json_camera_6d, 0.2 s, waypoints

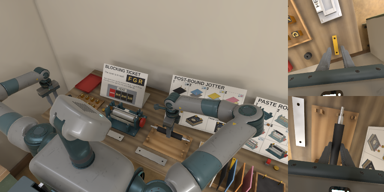R 148 213 1128, 2 73 69, 45 -62 64, 30. L -609 55 1353, 2 73 68, -61 55 -57, 34. Base. Camera 992, -2 -73 -68
{"right": {"position": [0.148, 0.213, 1.128], "rotation": [-0.891, -0.297, 0.342, 0.453, -0.619, 0.641], "gripper": 0.030}, "left": {"position": [-0.609, 0.055, 1.353], "rotation": [0.791, 0.403, -0.460, -0.612, 0.549, -0.569], "gripper": 0.034}, "base": [0.000, 0.000, 0.000]}

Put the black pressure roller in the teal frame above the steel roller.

{"right": {"position": [0.121, 0.158, 1.095], "rotation": [-0.891, -0.297, 0.342, 0.453, -0.619, 0.642], "gripper": 0.019}, "left": {"position": [-0.609, 0.072, 1.368], "rotation": [0.789, 0.405, -0.462, -0.614, 0.550, -0.566], "gripper": 0.034}, "base": [0.000, 0.000, 0.000]}
